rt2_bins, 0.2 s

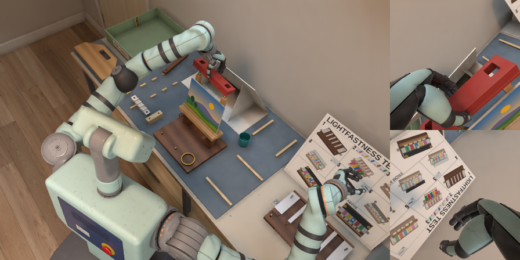R 484 -590 315, 48 -82 -32, 83 54 -14, 29, tips 12 18 104, 18 60 105, 4 60 105. L 624 -3 346, -19 6 -98, -92 33 20, 35, tips 12 -17 105, 18 -64 106, 4 -65 105. Base. Camera -150 -394 1192, 50 30 -81, 53 -85 1

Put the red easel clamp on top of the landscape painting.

0 128 128 128 128 128 128 162 128 128 128 128 128 128 128 128 128 128 127 127 127 127 129 192 129 129 128 128 128 128 128 128 128 128 128 128
